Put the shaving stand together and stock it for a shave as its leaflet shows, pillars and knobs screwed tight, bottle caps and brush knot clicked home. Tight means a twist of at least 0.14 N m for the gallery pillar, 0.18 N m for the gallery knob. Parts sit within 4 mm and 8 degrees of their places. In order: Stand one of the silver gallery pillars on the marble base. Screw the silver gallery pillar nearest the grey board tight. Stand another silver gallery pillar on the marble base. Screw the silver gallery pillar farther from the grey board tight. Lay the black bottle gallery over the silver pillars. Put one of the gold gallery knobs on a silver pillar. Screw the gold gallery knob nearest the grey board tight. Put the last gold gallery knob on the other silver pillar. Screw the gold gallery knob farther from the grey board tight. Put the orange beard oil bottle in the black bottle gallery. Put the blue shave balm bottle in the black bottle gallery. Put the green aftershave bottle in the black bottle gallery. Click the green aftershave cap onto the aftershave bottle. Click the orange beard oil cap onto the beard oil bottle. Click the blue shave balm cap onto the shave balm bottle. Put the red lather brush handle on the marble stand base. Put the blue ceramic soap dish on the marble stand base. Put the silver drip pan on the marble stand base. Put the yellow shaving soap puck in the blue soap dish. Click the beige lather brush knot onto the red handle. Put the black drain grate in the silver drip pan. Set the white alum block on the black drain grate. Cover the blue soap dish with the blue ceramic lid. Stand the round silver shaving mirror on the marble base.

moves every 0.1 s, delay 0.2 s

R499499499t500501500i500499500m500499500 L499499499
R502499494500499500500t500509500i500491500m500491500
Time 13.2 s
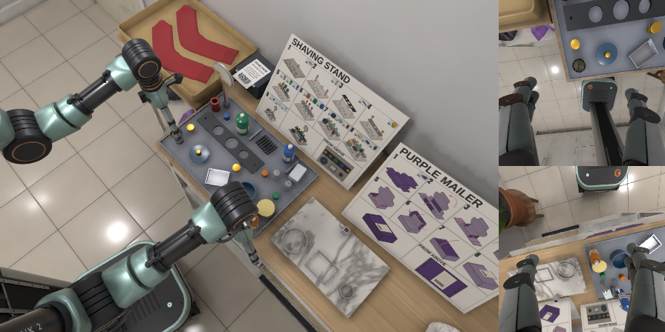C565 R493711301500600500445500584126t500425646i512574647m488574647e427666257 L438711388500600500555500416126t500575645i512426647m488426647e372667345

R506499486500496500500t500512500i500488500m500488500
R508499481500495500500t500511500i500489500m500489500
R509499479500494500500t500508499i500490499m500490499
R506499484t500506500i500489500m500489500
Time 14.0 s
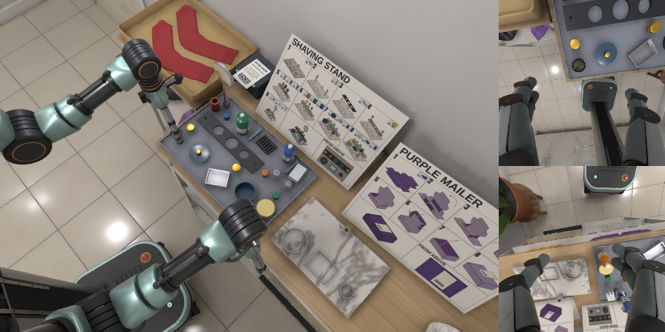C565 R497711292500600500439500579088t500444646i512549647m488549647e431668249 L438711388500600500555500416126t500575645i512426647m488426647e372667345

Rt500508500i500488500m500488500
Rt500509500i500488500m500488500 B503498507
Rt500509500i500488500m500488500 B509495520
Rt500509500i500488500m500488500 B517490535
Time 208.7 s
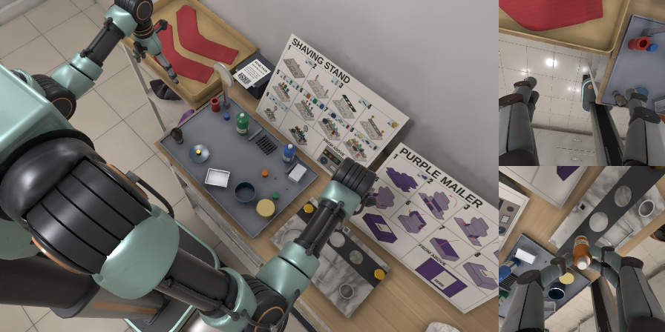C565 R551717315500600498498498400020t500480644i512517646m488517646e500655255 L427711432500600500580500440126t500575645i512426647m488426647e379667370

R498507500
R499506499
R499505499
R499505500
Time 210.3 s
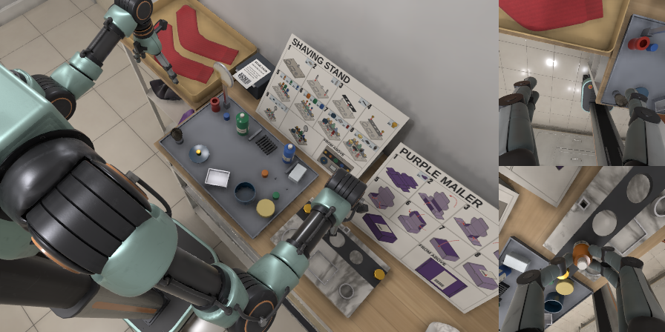C565 R551730315501600499498499400020t500480644i512517646m488517646e496659258 L427711432500600500580500440126t500575645i512426647m488426647e379667370

R499510500
R499507500
R499503499
hold
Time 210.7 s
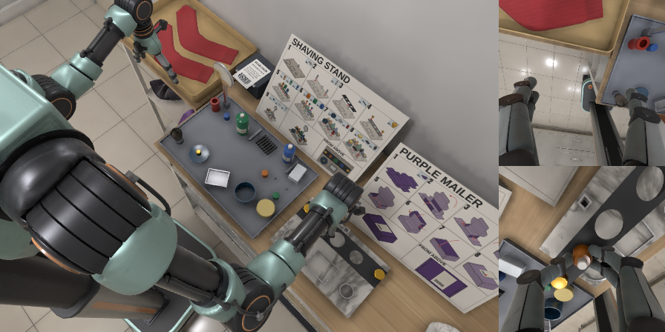C565 R551735315501600499498499400020t500480644i512517646m488517646e494660261 L427711432500600500580500440126t500575645i512426647m488426647e379667370

hold
Rt500513496i500490497m500490497
R499500500t500500501i500499500m500499500
Rt500499500i500501500m500501500
Rt500498500i500503500m500503500
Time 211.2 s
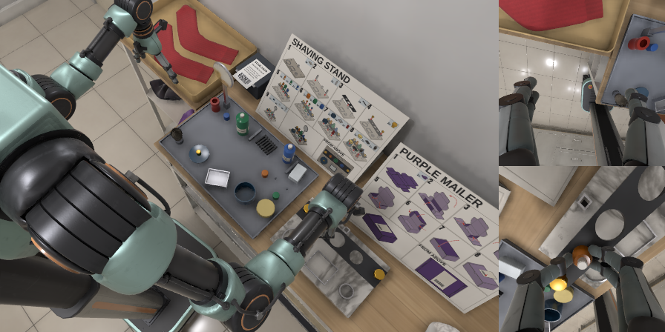C565 R551735315501600499498499400021t500479645i512517646m488517646e494660261 L427711432500600500580500440126t500575645i512426647m488426647e379667370

Rt500497499i500504499m500504499
Rt500495500i500507500m500507500
Rt500494500m500507500
Rt500494501
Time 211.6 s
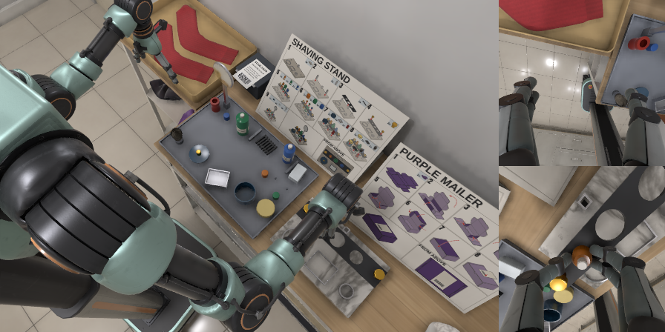C565 R551736315501600499498499400027t500476645i512521646m488520646e494660261 L427711432500600500580500440126t500575645i512426647m488426647e379667370

R499491499t500495500
R499479499t500498500
R498472503t500496500i500506500m500505500
R495473510t500498500
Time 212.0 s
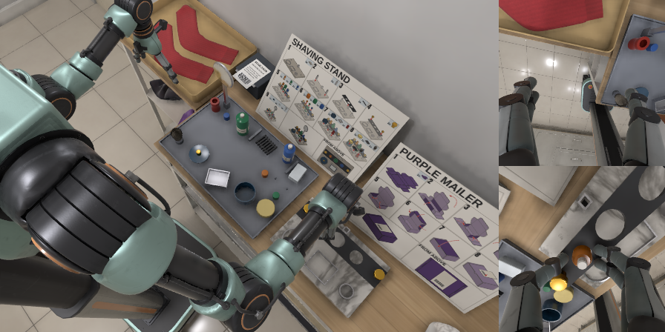C565 R551733315501600499498499400039t500470645i512525646m488526646e495659259 L427711432500600500580500440126t500575645i512426647m488426647e379667370

R491478525
R485483542
R481487555
R478491562
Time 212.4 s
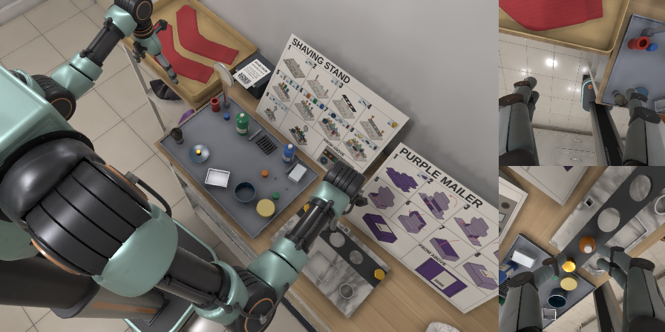C565 R548723322501600499498499400046t500468645i512531646m488531646e494661265 L427711432500600500580500440126t500575645i512426647m488426647e379667370

R478495561500500501500
R478498561
R479501561501500500500
R480504559
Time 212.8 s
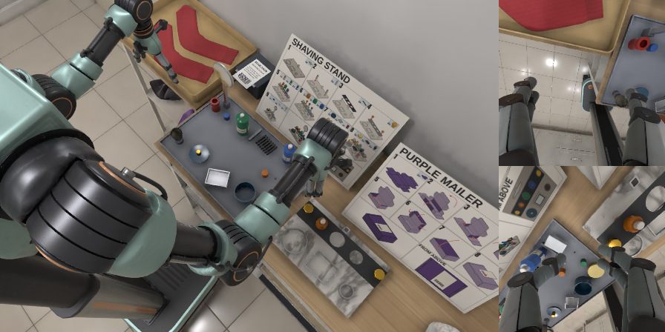C565 R540721348500600499498499400046t500468645i512531646m488531646e487664291 L427711432500600500580500440126t500575645i512426647m488426647e379667370

R482507550
R486510537501500500500
R492509521
R497503507
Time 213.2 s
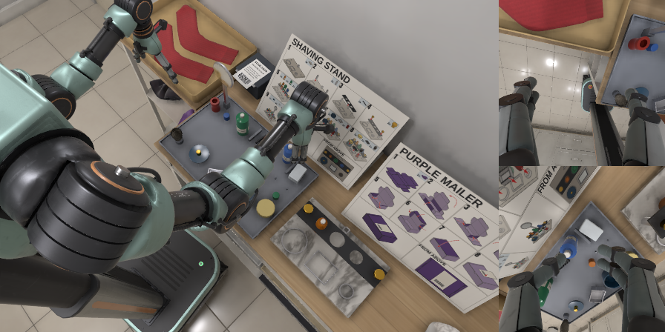C565 R532723371500600499498499400046t500468645i512531646m488531646e483660310 L427711432500600500580500440126t500575645i512426647m488426647e379667369

hold
hold
hold
hold
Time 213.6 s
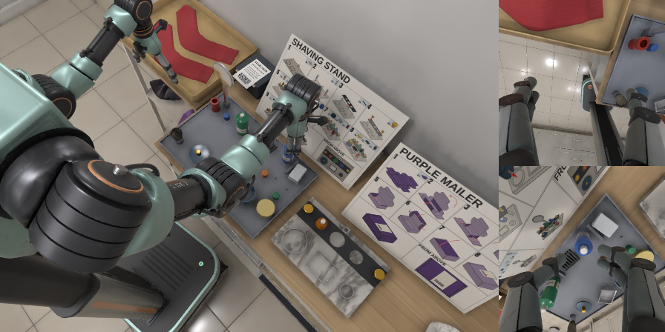C565 R531725375500600500498500400046t500468645i512531646m488531646e482659311 L427711432500600500580500440126t500575645i512426647m488426647e379667369

hold
R501500499
hold
R500499499
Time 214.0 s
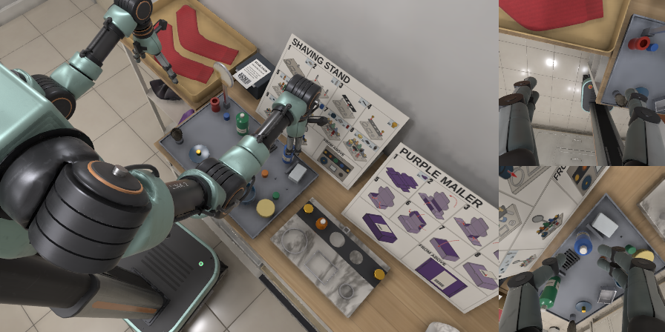C565 R531725375500600500498500400046t500468645i512531646m488531646e483659311 L427711432500600500580500440126t500575645i512426647m488426647e379667369

hold
hold
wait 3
R498506499
R498513498
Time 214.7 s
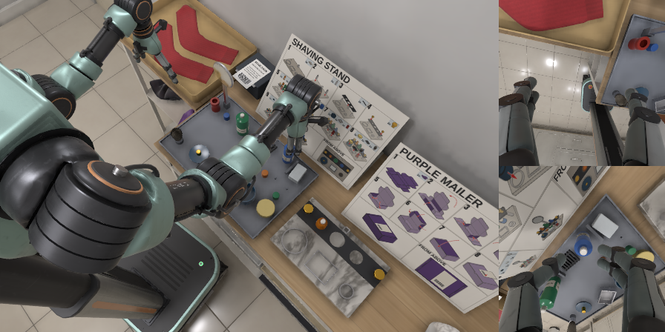C565 R531725375500600500498500400046t500468645i512531646m488531646e483659311 L427711432500600500580500440126t500575645i512426647m488426647e379667369

R498517498
R499516499
R499515499
R499514499
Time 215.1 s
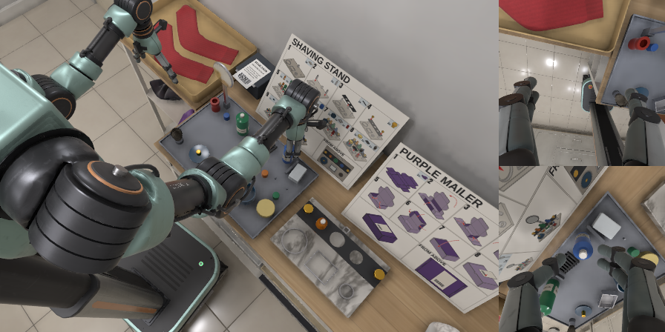C565 R531731375500600500498500400046t500468645i512531646m488531646e483659312 L427711432500600500580500440126t500575645i512426647m488426647e379667369

R500509499
R500504499
hold
hold
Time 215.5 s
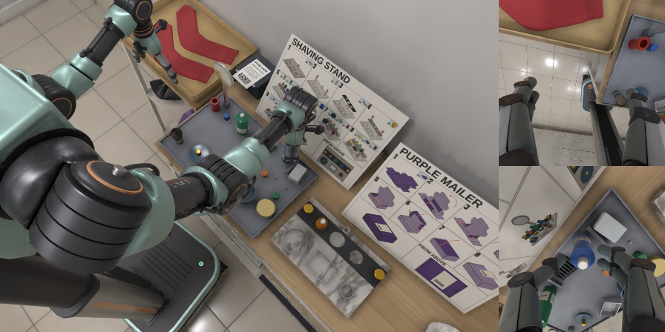C565 R531736375500600500498500400046t500468645i512531646m488531646e484658313 L427711432500600500580500440126t500575645i512426647m488426647e379667369

R499499499
hold
Rt500503500i500496500m500496500
Rt500504500i500495500m500495500
Rt500504500
Rt500504500i500495500m500495500
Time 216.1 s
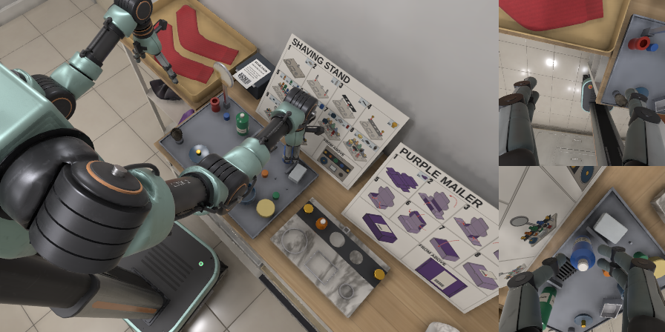C565 R531737375500600500498500400044t500469645i512530646m488529646e484658313 L427711432500600500580500440126t500575645i512426647m488426647e379667369

Rt500504500i500495500m500496500
Rt500504500i500495500m500496500
Rt500504500i500495500m500496500
Rt500504500i500495500m500496500
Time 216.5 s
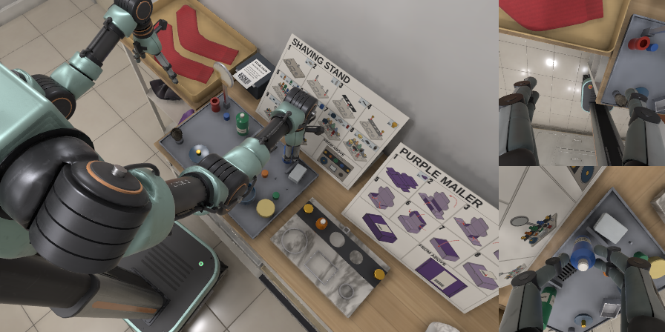C565 R531737375500600500498500400033t500474645i512524646m488524646e484658313 L427711432500600500580500440126t500575645i512426647m488426647e379667369

Rt500501500i500499500m500499500
Rt500510497i500493498m500493498
R499499499500501500500t500520493i500485495m500486495
Rt500526488i500479492m500480492
R499496499t500524489
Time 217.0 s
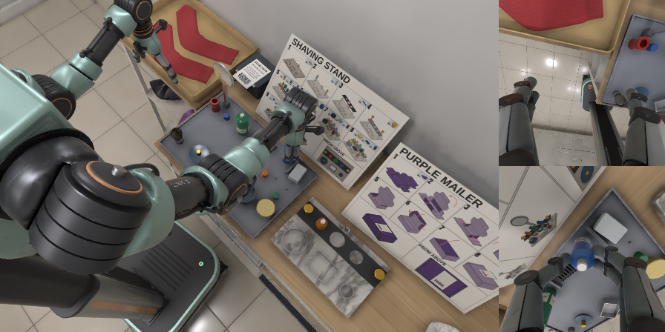C565 R531737375500600500498500400028t500477645i512522647m488522646e484658313 L427711432500600500580500440126t500575645i512426647m488426647e379667369

R500485498t500525489i500478492m500479493
R502472495
R507463484500501500500
R512462472500503500500m500479492
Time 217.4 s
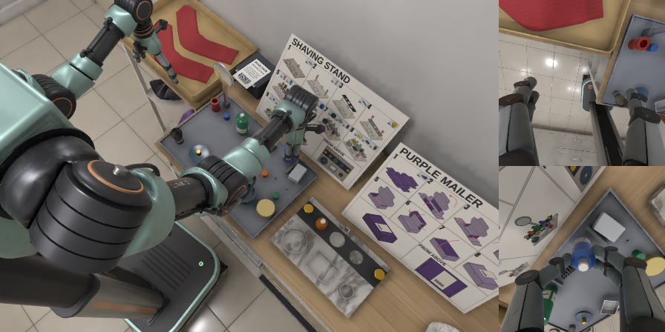C565 R531731374500600500497500400026t500478644i512522647m488521646e483659311 L427711432500600500580500440126t500575645i512426647m488426647e379667369

R520465459499504500500
R524471450499504500500
R527478446499505500500
R528484444500506501500
